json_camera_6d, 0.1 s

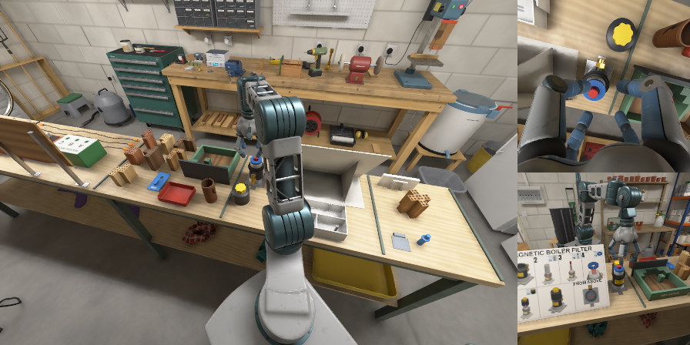R -34 -97 837, 0 71 71, -71 -50 49, 66, tips 0 -42 157, 42 0 157, 0 43 157, -43 0 157. Base. Camera 712, 0 -71 -71
{"arm": {"position": [-0.034, -0.097, 0.837], "rotation": [-0.701, 0.504, -0.505, -0.713, -0.496, 0.495], "gripper": 0.066, "thumb": [0.000, -0.042, 0.157], "index": [0.042, 0.000, 0.157], "middle": [0.000, 0.043, 0.157], "ring": [-0.043, 0.000, 0.157]}, "base": [0.000, 0.000, 0.000]}

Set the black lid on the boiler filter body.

{"arm": {"position": [-0.043, -0.092, 0.830], "rotation": [-0.572, 0.580, -0.580, -0.820, -0.405, 0.403], "gripper": 0.066, "thumb": [0.000, -0.043, 0.157], "index": [0.042, 0.000, 0.157], "middle": [0.000, 0.043, 0.157], "ring": [-0.043, 0.000, 0.157]}, "base": [0.000, 0.000, 0.000]}
